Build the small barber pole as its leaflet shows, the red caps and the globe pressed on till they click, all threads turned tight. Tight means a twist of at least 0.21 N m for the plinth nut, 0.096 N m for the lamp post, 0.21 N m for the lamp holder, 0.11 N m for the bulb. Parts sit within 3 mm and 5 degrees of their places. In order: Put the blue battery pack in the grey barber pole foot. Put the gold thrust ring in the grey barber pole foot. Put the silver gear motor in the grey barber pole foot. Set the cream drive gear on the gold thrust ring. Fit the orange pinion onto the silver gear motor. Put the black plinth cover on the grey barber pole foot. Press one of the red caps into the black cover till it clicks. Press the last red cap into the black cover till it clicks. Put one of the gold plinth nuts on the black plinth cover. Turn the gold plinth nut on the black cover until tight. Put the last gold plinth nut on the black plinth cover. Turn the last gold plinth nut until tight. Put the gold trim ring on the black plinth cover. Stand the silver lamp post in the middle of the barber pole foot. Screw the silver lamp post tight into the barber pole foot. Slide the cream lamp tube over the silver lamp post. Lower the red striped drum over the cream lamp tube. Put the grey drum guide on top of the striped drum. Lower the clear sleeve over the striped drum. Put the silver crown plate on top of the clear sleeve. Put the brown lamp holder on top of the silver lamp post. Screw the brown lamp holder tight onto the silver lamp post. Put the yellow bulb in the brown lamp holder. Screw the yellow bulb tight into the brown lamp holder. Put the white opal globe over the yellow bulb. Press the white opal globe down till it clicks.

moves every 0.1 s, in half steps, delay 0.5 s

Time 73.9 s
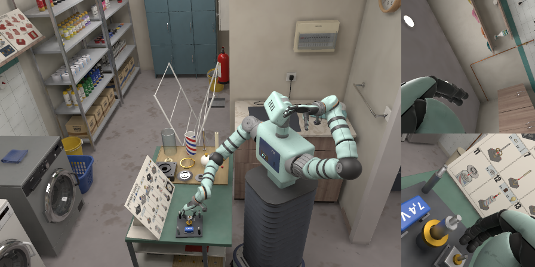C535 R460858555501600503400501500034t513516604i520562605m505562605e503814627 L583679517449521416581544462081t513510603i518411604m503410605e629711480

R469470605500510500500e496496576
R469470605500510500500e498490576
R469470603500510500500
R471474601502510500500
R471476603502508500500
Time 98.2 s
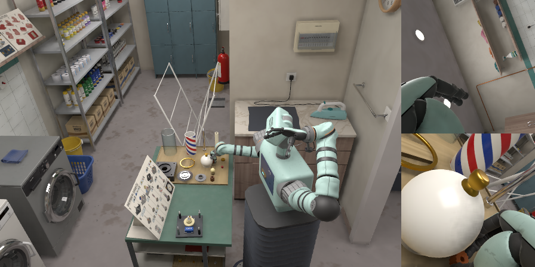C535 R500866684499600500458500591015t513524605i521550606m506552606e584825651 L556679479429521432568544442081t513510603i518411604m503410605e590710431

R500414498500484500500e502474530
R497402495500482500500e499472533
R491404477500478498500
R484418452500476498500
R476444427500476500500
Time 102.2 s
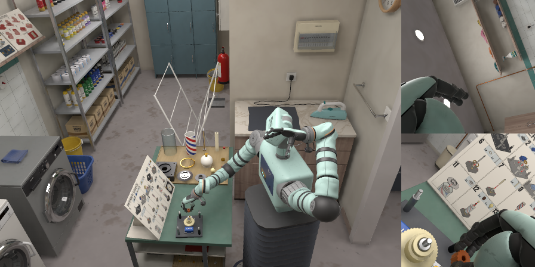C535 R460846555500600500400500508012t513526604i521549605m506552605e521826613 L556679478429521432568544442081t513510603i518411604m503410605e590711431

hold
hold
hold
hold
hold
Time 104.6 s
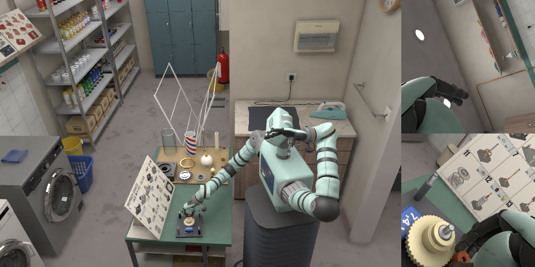C535 R460856554499600500400499508012t513526604i520548605m505552604e523827615 L556679478429521432568544442081t513510603i518411604m503410605e590711431

R502494502
R500490502
hold
hold
hold
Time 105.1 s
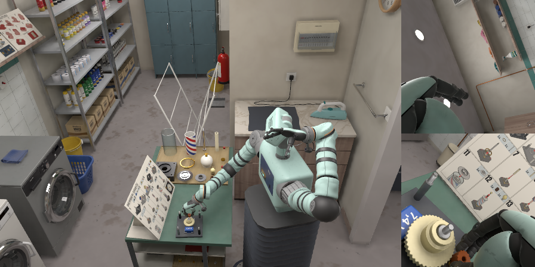C535 R460856554500600500400500509012t514526604i519549605m505552604e523827615 L556679478429521432569544442081t513510603i518411604m503410605e590711431

R502498502t499514496i499493498
R502502502
R502506502
R502508502
R502508502
R502508502
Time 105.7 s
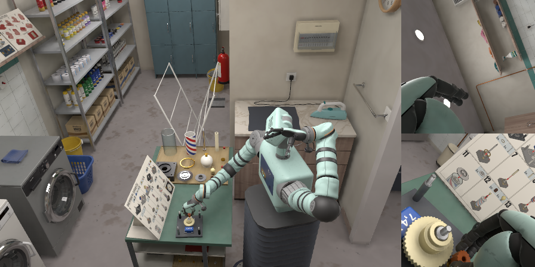C535 R460856555500600500400500509012t514526604i519549605m505552604e523827614 L556679478429521432568544442081t513510603i518411604m503410605e590711431

R502508502t501516495
R500494500
hold
Rm500492497
hold
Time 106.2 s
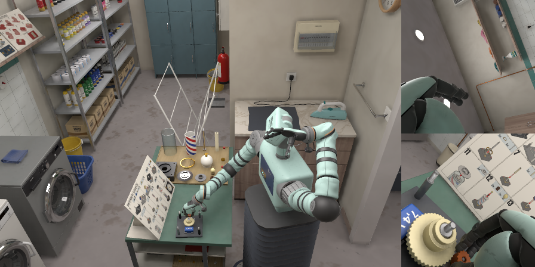C535 R460857555500600500400500509012t512526604i520549605m505552605e523827615 L556679478429521432568544442081t513510603i518411604m503410605e590711431

hold
hold
Rt500508498i499496499m500496499
Rt500499500i500499500m500499500
Ri500501500m500501500
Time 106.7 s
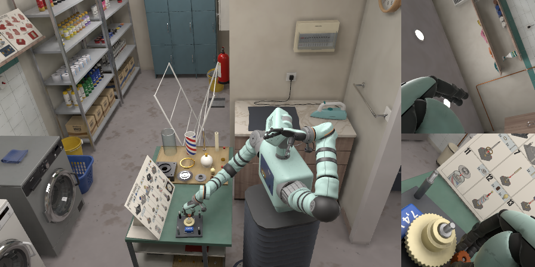C535 R460857555500600500400500509012t512526604i520549605m505552605e523827615 L556679478429521432569544442081t513510603i518411604m503410605e590711431

Rt500498500i500502500m500502500
Rt500499500i500503500m500502500
Rt500498500i500503500m500503500
R502498502t500494500i500509500m500506500
Rt501495500i500510499
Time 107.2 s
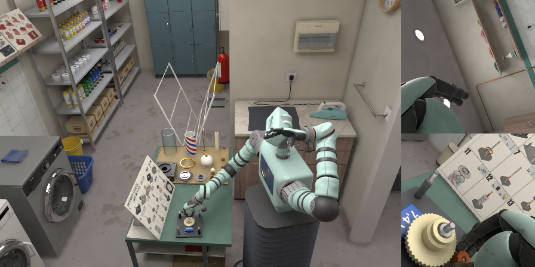C535 R460857555500600500400500509014t512525605i520550606m505553605e523827615 L556679478429521432568544442081t513510603i518411604m503410605e590711431

Ri500507500m501503500
Ri500502500
hold
hold
hold
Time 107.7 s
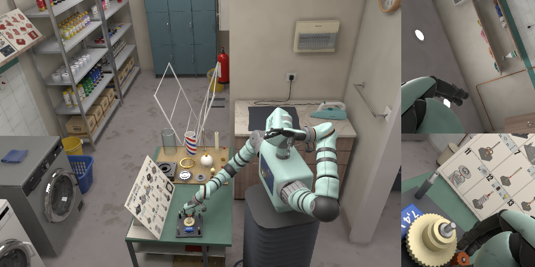C535 R460857555500600500400500509023t512521605i520556606m505558605e524827615 L556679478429521432568544442081t513510603i518411604m503410605e590711431

R502496502
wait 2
R500492502
R500486502
R502478502
R502466502
R500464500
R500472500
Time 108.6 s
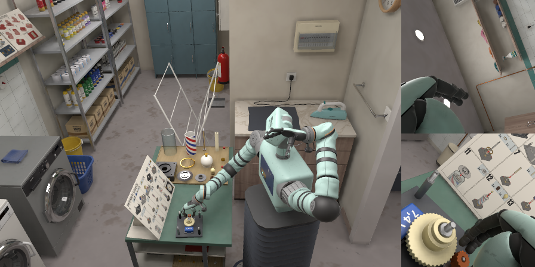C535 R460857555500600500400500509029t513519605i520560605m506560605e524827615 L556679478429521432568544442081t513510603i518411604m503410605e590711431

R500482502
hold
hold
hold
Rt500499500i500502500
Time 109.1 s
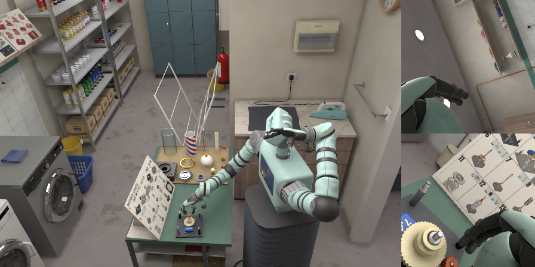C535 R460851555500600500400500508029t513519605i520560605m506560605e523827613 L556679478429521432568544442081t513510603i518411604m503410605e590711431

Rt499487501i501516499m500509500
Rt500469498i500534494m499526498
Rt499459491i498540489m498541491
Rt499463485i497534486m498538488
Rt499476486i498521488m498528487
Rt501488491m499515491
Rt501495495
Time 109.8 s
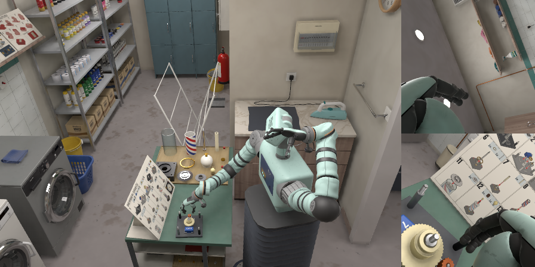C535 R460849555500600500400500509040t512513605i520568605m506564606e523827613 L556679478429521432568544442081t513510603i518411604m503410605e590711431

hold
R502496508500502500500t500505504i500494505m500493506
R500494520t500510508i500489509m500488509
R499490543500504500500t500511508i500488509m500488509
R497486572500506500500t500508506i500495504m500494504e511498553
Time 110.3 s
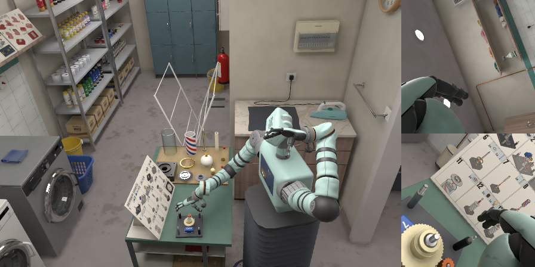C535 R460849555500600500400500509081t512470591i518609590m503609592e523827613 L556679478429521432568544442081t513510603i518411604m503410605e590711431

R496484593500506502500t500505503i500495503m500496503e515494568
R492482604500508502500t500500501i500498501m500499500e520492571
R491480608500510500500t500497497i500493503m500496501e521490571
R493480610500510500500t500497498i500499501m500499501e523486571
R489482609500508502500t500502501i500501500m500501500e523480569
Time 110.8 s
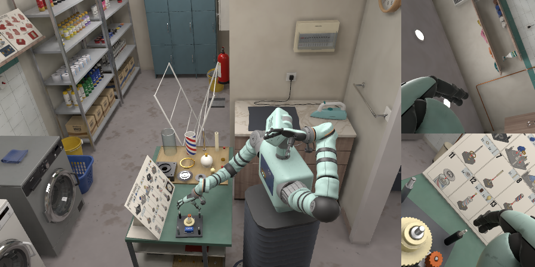C535 R460848561500600500401500511081t513478597i518599598m503600600e524828615 L556679478429521432568544442081t513510603i518411604m503410605e590711431

R482482606500508502500t500505502i500499500m500499500e518476564
R476484605502510500500t500501500i500500499m500499500e512472557
R467486603502510500500t500501500i500498500e509468549
R458488601500510502500t500506502i500496502m500497501e503466542
R452490598500510502500t500512504i500492503m500495501
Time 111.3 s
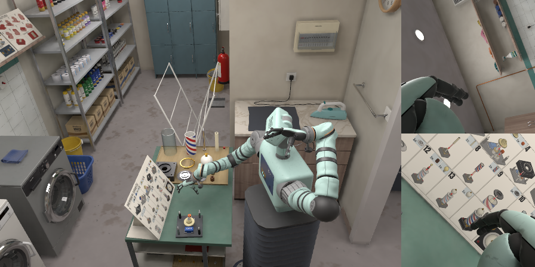C535 R458844590499600500402499519081t513479597i518595601m503597601e529825635 L556679478429521432568544442081t513510603i518411604m503410605e590711431

R446492593500510502500t500513504i500491503m500495501
R439492589500510502500t500497499i500504499m500502500
R432494584502508502500t500491497i500508497m500505499
R427496581502508502500
R427498579500510502500
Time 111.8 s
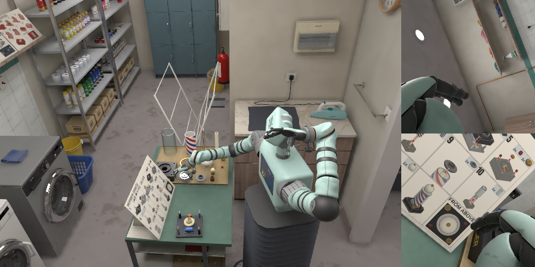C535 R448841619498600500404498527081t513485600i518593601m503595602e533817650 L556679479429521432568544442081t513510603i518411604m503410605e590710431

R427498577501510504500
R433506570503508503500
R443524559503508503500
R461534539501508504500
R483532516
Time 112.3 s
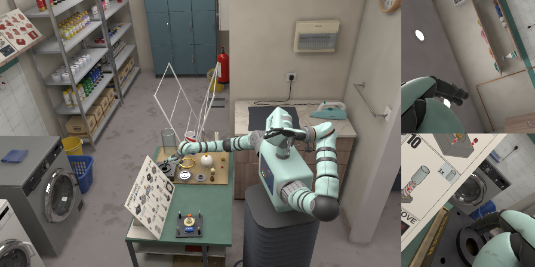C535 R430840643498600500406498535081t513483600i518595600m503596601e525808653 L556679479429521432568544442081t513510603i518411604m503410605e590711431

R497522503502502502500
R502508498
hold
hold
hold
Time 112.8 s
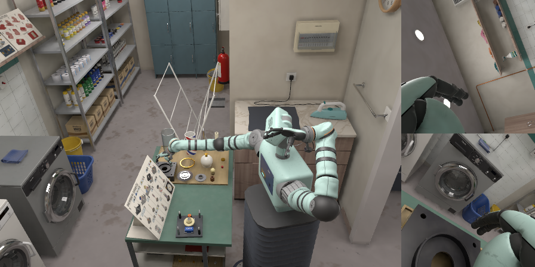C535 R415846659497600500409497542081t513482599i518596600m503597601e512800646 L556679479429521432569544442081t513510603i518411604m503410605e590711431

hold
hold
R503496497
hold
hold
hold
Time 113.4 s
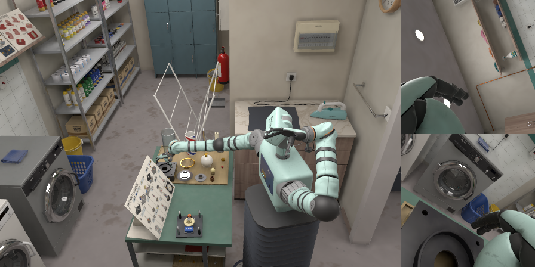C535 R415848659497600501410497543081t513482599i518596600m503597601e511800644 L556679479429521432568544442081t513510603i518411604m503410605e590711431

hold
R500502498
R500510500
R500518500
R500524500
R502520500
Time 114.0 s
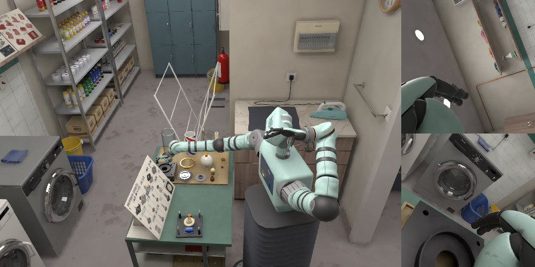C535 R415848659497600501410497543081t513482599i518596600m503597601e511801645 L556679479429521432568544442081t513510603i518411604m503410605e590711431

R502512500
R502504500
hold
hold
Rt500505503i500497502m500495503
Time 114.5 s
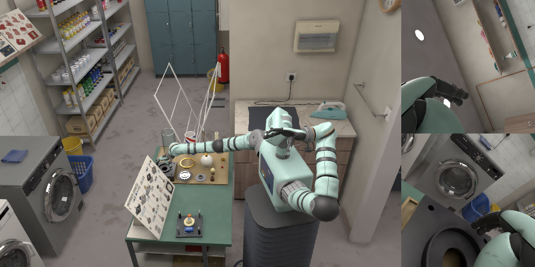C535 R414854659497600501410497543081t513482599i518596600m503597601e510801643 L556679479429521432569544442081t513510603i518411604m503410605e590711431

hold
Ri500497503
Rt500505502i500496502m500495502
Rt500505503i500495503m500495502
Ri500494503
Rt500502501i500498501m500501500
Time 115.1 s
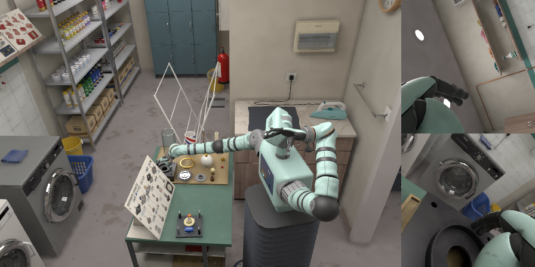C535 R414855659497600501410497543081t512484600i518595601m503595602e510801642 L556679479429521432568544442081t513510603i518411604m503410605e590711431

Rt500506501i500496501m500498500
Rt500513503i500493502m500496500
Rt501519504i500489503m500493501
R502492500
R502480500t501522504i499485504m500490501
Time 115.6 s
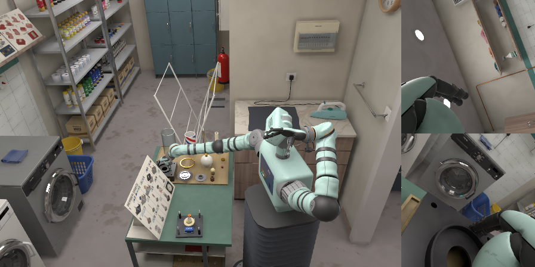C535 R414855659497600501410497543081t512488603i518591604m503590605e510801642 L556679479429521432569544442081t513510603i518411604m503410605e590711431

R502456500500494500500t500523504i499486503
R502428502500486500500t500523504i499488503
R504406499500480500500
R504392499500478500500
R504386499500476500500
R502386500500476500500
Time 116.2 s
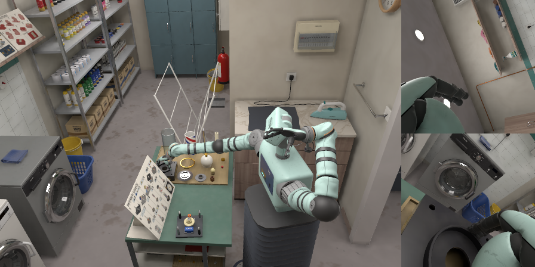C535 R414852659497600501409497542081t513489603i518588605m503588605e510801642 L556679479429521432569544442081t513510603i518411604m503410605e590711431

R502388498500474500500
R502386498500474500500
R502384500500476500500
R502386500500476500500
R514396487500472500500
